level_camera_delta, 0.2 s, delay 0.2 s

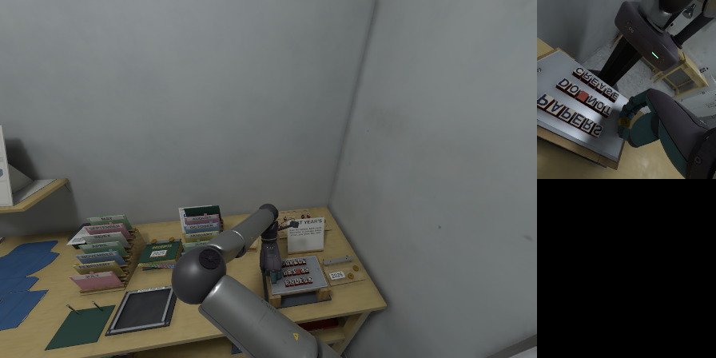R 23 679 387, -2 100 2, 13 2 -99, 15, tips 16 33 123, 24 61 125, 6 65 125, -10 43 56, -22 41 51. Base. Camera 784, 0 54 84, 100 0 0

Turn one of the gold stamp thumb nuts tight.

R497501500499541503504t500497500i500503500m500503500r500500500l501499501 B500500500
